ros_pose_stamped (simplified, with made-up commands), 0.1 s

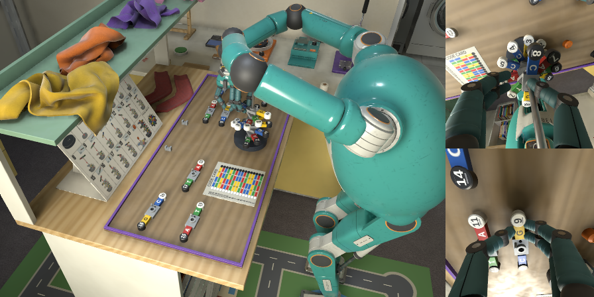R 553 -185 27, -5 9 -99, -100 -3 5, 12, tips 0 -16 145, 12 14 146, -12 14 146. L 439 -10 172, -22 4 -98, -34 -94 3, 27, tips 0 21 145, 12 -22 147, -12 -22 147. Base. Camera 185 1049 930, 23 -72 -66, -95 -30 0
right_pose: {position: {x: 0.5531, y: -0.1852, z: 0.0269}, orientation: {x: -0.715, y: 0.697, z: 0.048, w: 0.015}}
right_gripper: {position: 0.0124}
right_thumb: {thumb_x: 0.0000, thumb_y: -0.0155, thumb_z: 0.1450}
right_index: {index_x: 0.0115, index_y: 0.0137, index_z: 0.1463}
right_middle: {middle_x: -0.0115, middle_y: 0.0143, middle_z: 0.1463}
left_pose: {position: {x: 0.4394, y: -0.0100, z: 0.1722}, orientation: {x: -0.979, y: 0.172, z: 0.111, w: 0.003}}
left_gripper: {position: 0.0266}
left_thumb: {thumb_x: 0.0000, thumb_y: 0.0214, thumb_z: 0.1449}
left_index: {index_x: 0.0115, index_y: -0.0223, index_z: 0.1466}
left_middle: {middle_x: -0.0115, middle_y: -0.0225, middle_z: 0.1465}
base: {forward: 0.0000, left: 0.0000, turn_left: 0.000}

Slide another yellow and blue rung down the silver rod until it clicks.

right_pose: {position: {x: 0.5543, y: -0.1858, z: 0.0304}, orientation: {x: -0.715, y: 0.697, z: 0.048, w: 0.015}}
right_gripper: {position: 0.0003}
right_thumb: {thumb_x: 0.0000, thumb_y: 0.0030, thumb_z: 0.1365}
right_index: {index_x: 0.0115, index_y: -0.0012, index_z: 0.1404}
right_middle: {middle_x: -0.0115, middle_y: -0.0007, middle_z: 0.1403}
left_pose: {position: {x: 0.4395, y: -0.0082, z: 0.1647}, orientation: {x: -0.979, y: 0.171, z: 0.110, w: 0.019}}
left_gripper: {position: 0.0389}
left_thumb: {thumb_x: 0.0000, thumb_y: 0.0338, thumb_z: 0.1499}
left_index: {index_x: 0.0115, index_y: -0.0228, index_z: 0.1466}
left_middle: {middle_x: -0.0115, middle_y: -0.0223, middle_z: 0.1465}
base: {forward: 0.0002, left: -0.0001, turn_left: 0.000}
